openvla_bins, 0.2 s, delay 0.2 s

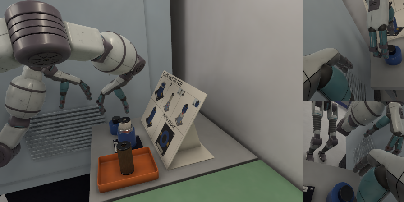R -180 44 918, 8 93 37, -99 3 14, 102, tips 21 -3 153, 30 119 155, 6 119 155. L -382 0 956, 8 93 37, -73 30 -62, 119, tips 21 14 152, 30 -130 154, 6 -130 154. Base. Camera 481, -7 -93 -36

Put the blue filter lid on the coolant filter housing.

130 152 137 128 128 128 206 128 131 128 128 125 128 128 124 128 128 128 128 128 128 128 255 128 128 128 128 128 128 128 128 128 128 128 128
